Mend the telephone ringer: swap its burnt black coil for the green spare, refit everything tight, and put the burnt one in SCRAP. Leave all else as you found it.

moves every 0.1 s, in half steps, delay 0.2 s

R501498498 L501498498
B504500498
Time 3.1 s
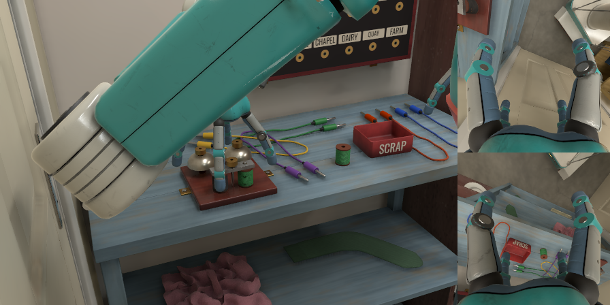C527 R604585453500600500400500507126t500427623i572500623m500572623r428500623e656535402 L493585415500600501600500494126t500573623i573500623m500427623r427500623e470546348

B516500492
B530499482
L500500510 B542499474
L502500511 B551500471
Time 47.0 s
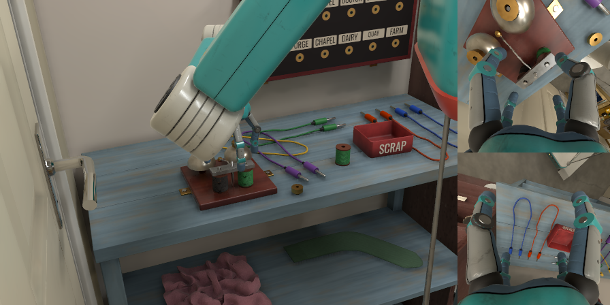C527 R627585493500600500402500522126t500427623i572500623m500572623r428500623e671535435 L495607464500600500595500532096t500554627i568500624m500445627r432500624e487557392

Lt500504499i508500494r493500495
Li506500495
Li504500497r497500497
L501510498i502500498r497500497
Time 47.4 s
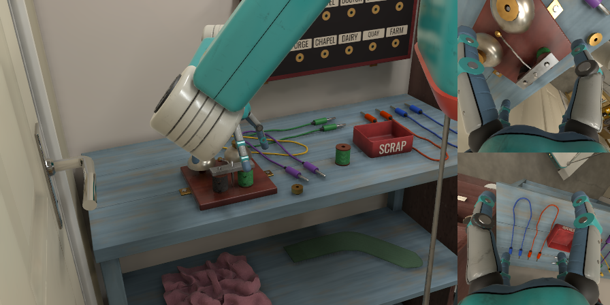C527 R627585493500600500402500522126t500427623i572500623m500572623r428500623e671535435 L495607464500600500595500532126t500572623i591500612m500428623r408500612e487557392

L501522498t500497500m500503500
L499526497t500488500i501500499m500511500
L498522499t500488500m500512500
L499516497t500489500m500511500
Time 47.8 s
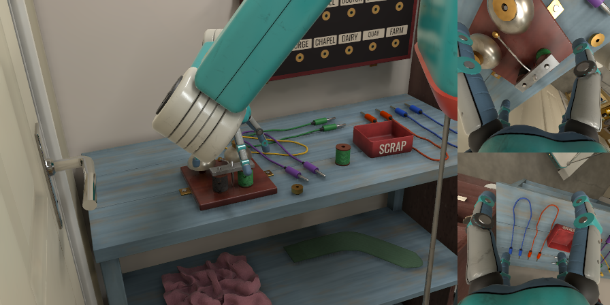C527 R627585493500600500402500522126t500427623i572500623m500572623r428500623e671535435 L495609464500600500595500532126t500573623i595500609m500428623r407500611e488557392

L501508498t500492500m500511500
L500506500t500494500m500511500
L500504500t500495500m500511500
Lt500495500m500504500
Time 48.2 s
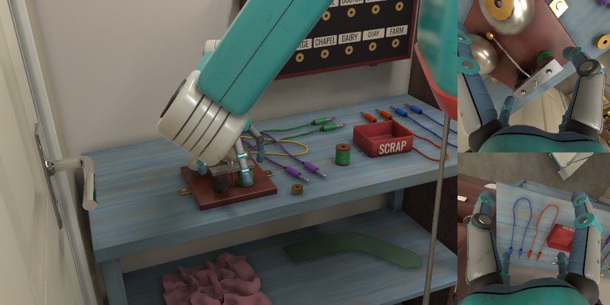C527 R627585493500600500402500522126t500427623i572500623m500572623r428500623e671535435 L495614464500600500595500532103t500559623i596500608m500442623r407500611e489558392

Lt500494500m500504500
Lt500492500m500499500
Lt500501500i499500501m500507499r497500497
Lt500493500i497500502m500521498r499500499
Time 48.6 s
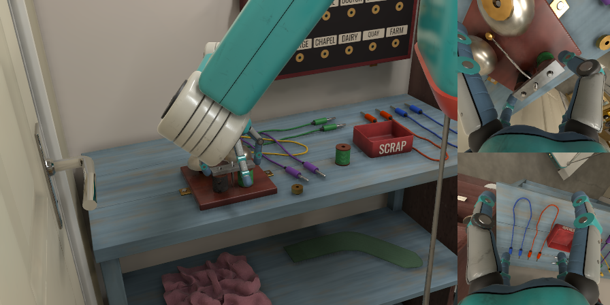C527 R627585493500600500402500522126t500427623i572500623m500572623r428500623e671535435 L495614464500600500595500532089t500552623i596500608m500450623r407500611e489558392

Lt500484498i495500504m500534492r502500501
Lt500479497i495500504m500536491r504500503
L503486499t500476496i495500504m500538489r504500503
L503470499t500474495i495500504r503500502
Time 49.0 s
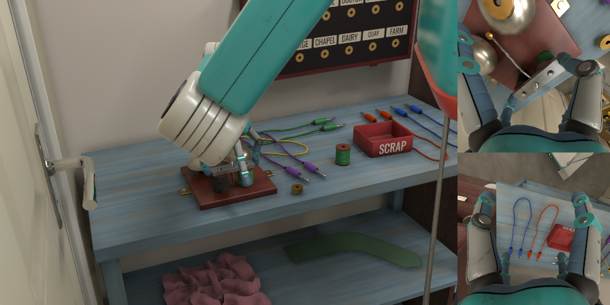C527 R627585493500600500402500522126t500427623i572500623m500572623r428500623e671535435 L494614464500600500595500532084t500550623i594500610m500453623r409500613e489558392

L500452500t500475496i494500504m500536490
L497440498t500478497i494500504m500534491e479484502
L469444488t500479497i494500504m500533492r499500499
L437454479t500480497i494500503m500532492
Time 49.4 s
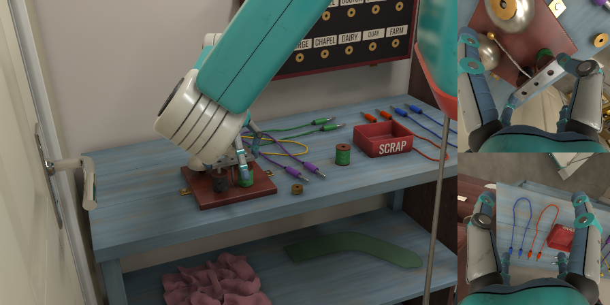C527 R627585493500600500402500522126t500427623i572500623m500572623r428500623e671535435 L495609464500600500595500532082t500549623i588500614m500454623r416500618e488557392

L417472469i494500503m500531493
L407490465t500481497i495500503m500530493r497500498
L405498466t500481498
L405500469i497500502m500529494
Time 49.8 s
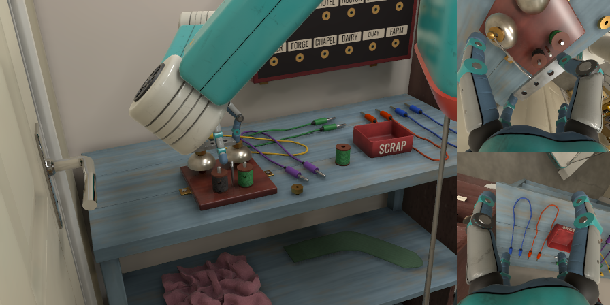C527 R627585493500600500402500522126t500427623i572500623m500572623r428500623e671535435 L483600460500600500595500532083t500550623i581500619m500454623r419500620e481551388

L409516469t500482498i496500502
L418536471
L438560477
L461576486
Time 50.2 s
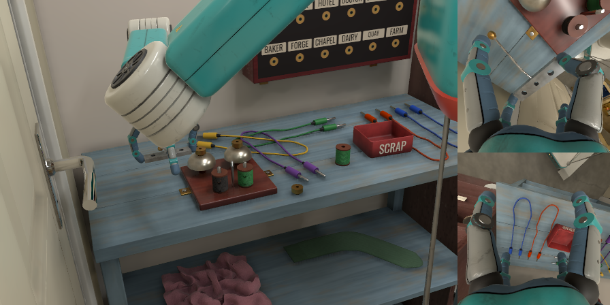C527 R627585493500600500402500522126t500427623i572500623m500572623r428500623e671535435 L462601453500600500595500532083t500550623i578500621m500454623r418500620e477546382

L478576492
L491564496
L498546499
L501534498t500480497
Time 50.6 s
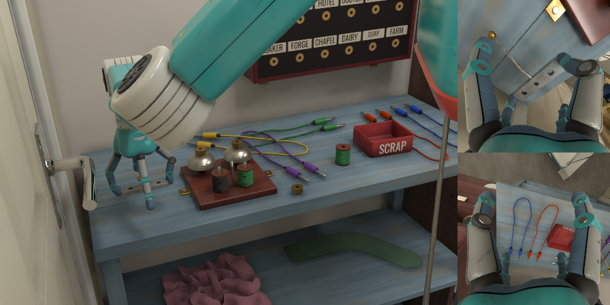C527 R627585493500600500402500522126t500427623i572500623m500572623r428500623e671535435 L452617450500600500595500532083t500550623i576500622m500454623r418500619e479549384

L501522498t500478497m500532492
L501514498t500480498m500529494
L500506500t500492500m500512499r499500499
L501506498t500501500m500499500r499500500
